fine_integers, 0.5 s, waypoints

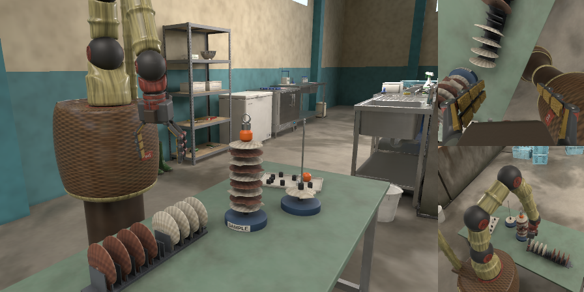R 381 -138 230, -6 15 -99, -97 -24 2, 120. Base. Camera 986 -879 490, -46 85 -24, 88 47 -2
38117,-13822,23011,-24012,18832,2210,11956,0,0,0

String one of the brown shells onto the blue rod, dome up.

39853,-34021,18619,-19203,18129,3934,11957,2,-5,-3
